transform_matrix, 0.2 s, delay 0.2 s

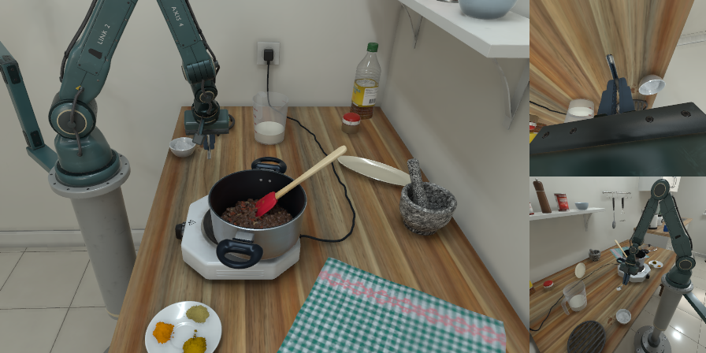R 310 -58 119, 26 30 -92, -76 65 0, 6. Camera -301 -811 678, 61 55 -57, 67 -74 2
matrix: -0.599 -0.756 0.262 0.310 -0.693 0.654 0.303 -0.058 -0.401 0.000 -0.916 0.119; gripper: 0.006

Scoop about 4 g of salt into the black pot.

matrix: -0.788 -0.515 0.337 0.295 -0.477 0.857 0.194 -0.122 -0.389 -0.008 -0.921 0.154; gripper: 0.000
